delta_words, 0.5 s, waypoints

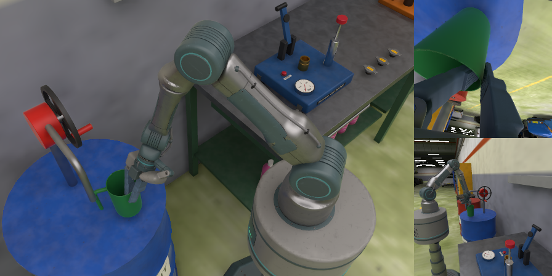R -231 1091 631, -37 87 -34, 72 3 -70, 5. Camera 1242, 1 78 63, 100 -1 0

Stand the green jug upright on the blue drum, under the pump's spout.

R left 29 down 11 near 25 tipaway 0 close 5
